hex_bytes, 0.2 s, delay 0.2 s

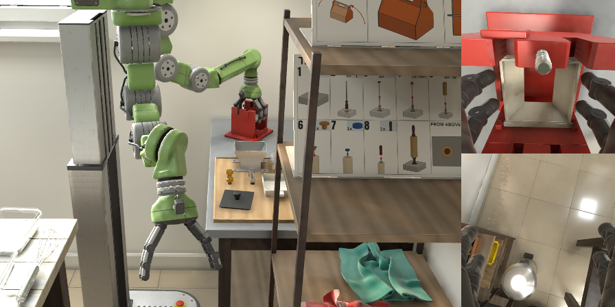R -92 654 919, 13 87 -48, -96 -1 -29, 126, tips 18 -74 147, 18 74 147, -18 74 147, -18 -74 147. L 95 785 2206, 1 100 1, -86 0 52, 92, tips 18 54 147, 18 -54 147, -18 -54 147, -18 54 146. Base. Camera 869, 1 40 92, 100 -2 0

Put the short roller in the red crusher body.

8008008008008008000008008008008008008008008008008008008007F87ED6B98087C97E644E800800800800800800800800800800800800800800800
